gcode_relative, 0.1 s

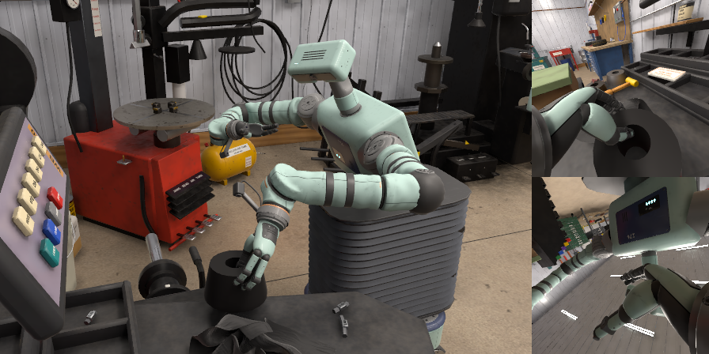R 443 -28 940, 14 91 39, -99 15 1, 81, tips 13 -10 103, 18 89 104, 3 90 105. L 670 544 859, 59 2 -80, -9 -99 -9, 24, tips 10 -22 104, 19 -56 105, 3 -60 105. Camera 878 1278 1403, -30 -86 -41, -95 33 1

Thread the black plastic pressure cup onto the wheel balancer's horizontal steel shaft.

T2 G91 G1 X0.0 Y0.0 Z0.0 A0.0 B0.0 C0.0 S8.9
